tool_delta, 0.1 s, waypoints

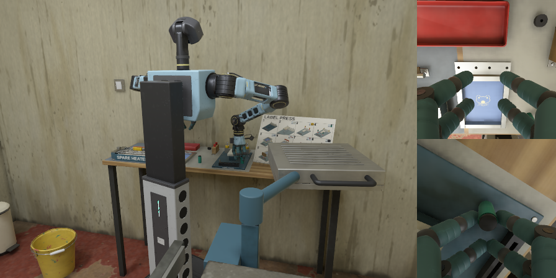R 167 524 1605, 1 100 -5, 24 -5 -97, 16, tips 19 -15 129, 19 17 131, -19 7 127, -19 -6 127. L -146 396 1886, 0 100 0, 96 0 -27, 29, tips 19 22 131, 19 -23 131, -19 -23 131, -19 22 131. Base. Camera 1426, 0 25 97, 100 2 0

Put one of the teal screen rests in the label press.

R500501473500500500504t500498500i500502500m500502500r500498500 L500500500501500500501t500500500i500500500m500501500r500499500 B501500500
